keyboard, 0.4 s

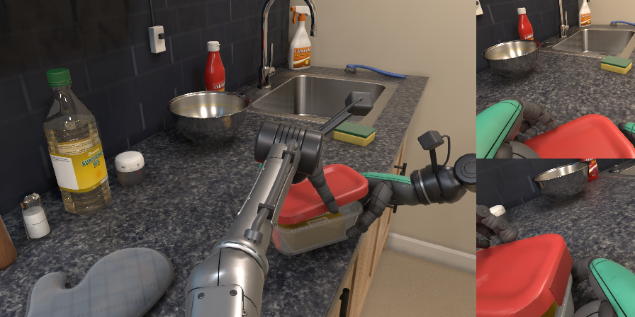R 169 405 558, -74 62 -26, -32 1 95, 69, tips 15 7 124, 23 93 126, 6 89 125, -10 43 56, -22 42 51. L 115 325 542, 45 85 29, 35 13 -93, 93, tips 15 10 124, 21 -94 126, 4 -100 125, -13 -100 121, -27 -93 108. Camera 429, -1 45 89, 100 3 0

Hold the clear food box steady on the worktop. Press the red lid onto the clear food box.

R> x15 L> d2 f4 s2 j9 x2 thumb 1 1 0 little 0 1 0
